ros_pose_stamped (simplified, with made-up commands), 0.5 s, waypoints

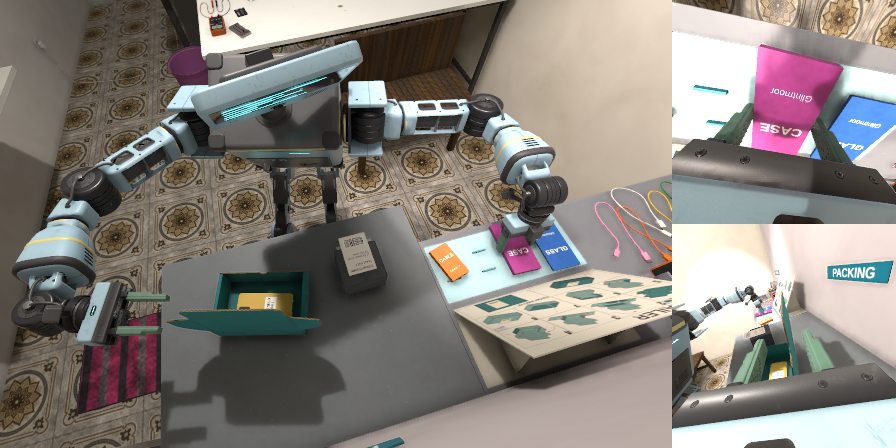R 648 -178 257, -4 99 -11, 100 4 0, 50. L 391 670 25, 20 6 -98, -22 98 2, 79. Base. Camera 788 196 862, -49 -4 -87, -2 100 -4
right_pose: {position: {x: 0.6477, y: -0.1782, z: 0.2569}, orientation: {x: -0.517, y: -0.535, z: -0.463, w: 0.481}}
right_gripper: {position: 0.0504}
left_pose: {position: {x: 0.3911, y: 0.6705, z: 0.0248}, orientation: {x: -0.110, y: 0.988, z: 0.019, w: 0.103}}
left_gripper: {position: 0.0790}
base: {forward: 0.0000, left: 0.0000, turn_left: 0.000}

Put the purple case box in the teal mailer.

right_pose: {position: {x: 0.6476, y: -0.1783, z: 0.2569}, orientation: {x: -0.517, y: -0.535, z: -0.463, w: 0.481}}
left_pose: {position: {x: 0.3921, y: 0.6655, z: 0.0822}, orientation: {x: -0.110, y: 0.988, z: 0.019, w: 0.104}}
left_gripper: {position: 0.0768}
base: {forward: 0.0000, left: -0.0002, turn_left: 0.000}
